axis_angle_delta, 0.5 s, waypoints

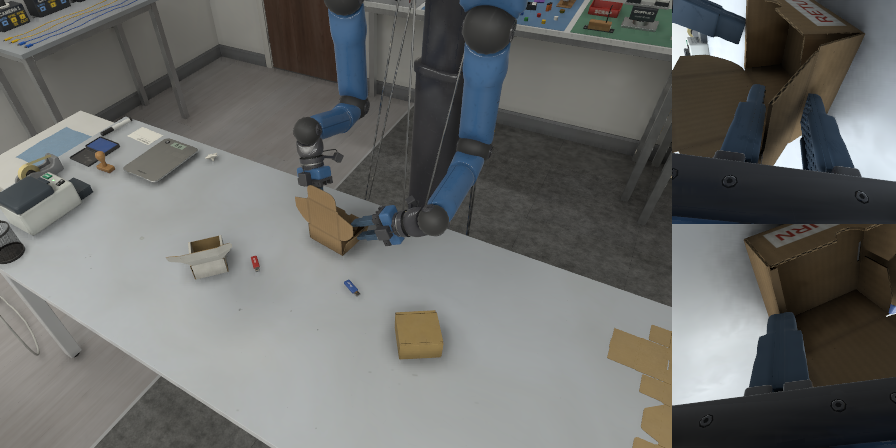R 389 -65 73, 26 35 -90, -3 94 35, 0. L 384 82 75, 24 -85 -46, -1 48 -88, 32. Base. Camera 1105 704 992, -52 -51 -68, -66 75 -6

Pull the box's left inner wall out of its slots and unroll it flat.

right position: 0.0 0.1 -1.2; rotation: -0.89 0.46 -0.06 0.8
left position: 0.0 4.0 -2.4; rotation: 1.00 0.02 0.00 10.4; gripper: 3.2
base: 0.0 0.0 0.0
